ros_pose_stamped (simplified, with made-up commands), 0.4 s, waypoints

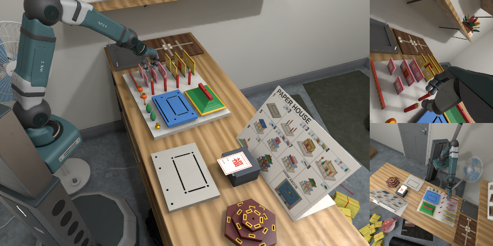R 600 -150 179, 0 0 -100, 96 -29 0, 22, tips 15 29 124, 24 65 125, 6 65 125. Base. Camera -347 -732 928, 64 27 -72, 40 -92 1
pose: {position: {x: 0.6002, y: -0.1498, z: 0.1786}, orientation: {x: 0.804, y: 0.595, z: -0.001, w: 0.000}}
gripper: {position: 0.0215}
thumb: {thumb_x: 0.0147, thumb_y: 0.0287, thumb_z: 0.1242}
index: {index_x: 0.0236, index_y: 0.0650, index_z: 0.1254}
middle: {middle_x: 0.0060, middle_y: 0.0654, middle_z: 0.1250}
base: {forward: 0.0000, left: 0.0000, turn_left: 0.000}

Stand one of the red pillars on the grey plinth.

pose: {position: {x: 0.5922, y: -0.1569, z: 0.0967}, orientation: {x: 0.808, y: 0.589, z: -0.001, w: 0.000}}
gripper: {position: 0.0219}
thumb: {thumb_x: 0.0148, thumb_y: 0.0284, thumb_z: 0.1242}
index: {index_x: 0.0236, index_y: 0.0652, index_z: 0.1255}
middle: {middle_x: 0.0060, middle_y: 0.0659, middle_z: 0.1250}
base: {forward: 0.0003, left: 0.0000, turn_left: 0.000}
